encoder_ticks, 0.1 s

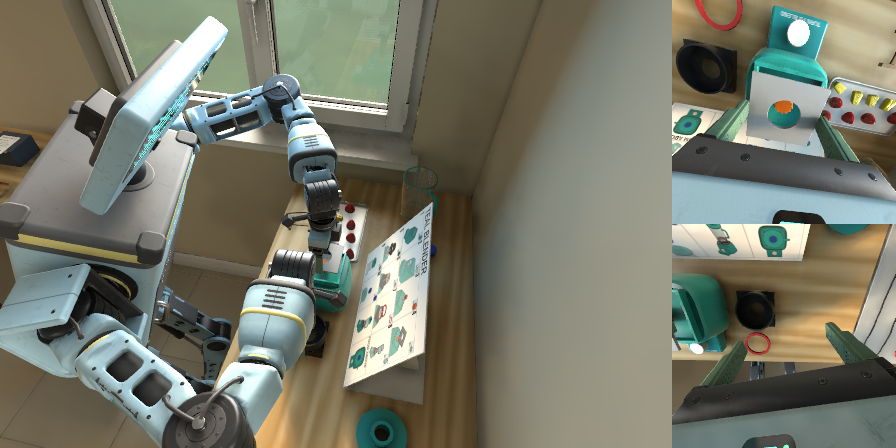R joints 126 43 -103 123 -83 82 -102, 400 -166 197, 0 0 -100, 0 -100 0, 110. L joints 124 21 -108 103 98 -75 64, 457 62 160, 1 0 -100, 25 97 0, 93. Torso joints 447. Base. Camera 447 -607 1005, 4 68 -74, 100 -5 1
3485,2538,880,3444,1109,2982,887,110,3464,2291,821,3216,3166,1198,2776,93,447,0,0,2048

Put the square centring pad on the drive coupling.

3486,2538,880,3444,1109,2982,887,110,3443,2288,810,3214,3144,1212,2781,79,447,0,0,2048
